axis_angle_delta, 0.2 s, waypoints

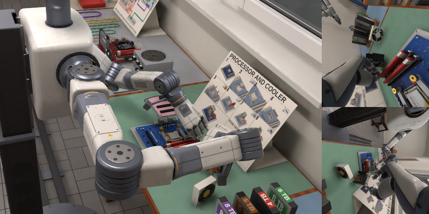R 417 -415 239, 56 32 -77, -50 87 0, 16, tips 15 25 124, 15 69 125, 7 43 74, -10 41 66, -21 39 59. L 482 -159 93, 50 0 -87, 1 100 1, 0, tips 15 -42 124, 21 -52 126, 4 -53 125, -13 -51 121, -28 -53 110. Camera -166 -1168 1008, 37 74 -56, 92 -39 8

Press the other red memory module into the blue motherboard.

right position: 0.0 0.0 0.0; gripper: 1.7; thumb: 0.0 0.0 0.0; index: 0.0 0.0 0.0; middle: 0.0 0.0 0.0; ring: 0.0 0.0 -0.1; little: 0.1 0.0 0.0
left position: 0.3 -0.1 -0.8; rotation: -0.84 -0.50 -0.22 0.2; thumb: 0.4 -2.8 -1.4; index: -0.1 1.6 -0.7; middle: 0.1 0.8 -0.4; ring: 0.0 0.1 0.0; little: 0.0 0.0 0.0
